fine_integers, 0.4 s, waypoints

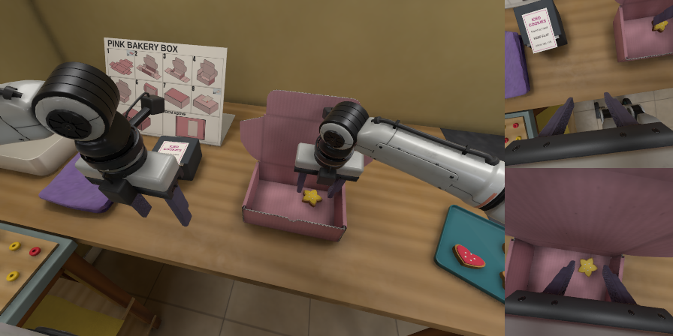R 555 -51 897, 26 1 -97, 1 -100 0, 67. L 349 238 992, 13 0 -99, 0 -100 0, 75. Base. Head 13 46. Camera 148 19 1375, 67 16 -72, 23 -97 0
55524,-5103,89679,-31094,-162,-4123,6701,34861,23806,99183,31323,32,2034,7458,0,0,0,2355,8084

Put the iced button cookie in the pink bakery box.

55007,-11167,95283,-31216,1209,-4050,7001,34848,23825,99134,31325,33,2037,7459,-10,0,0,2366,8083
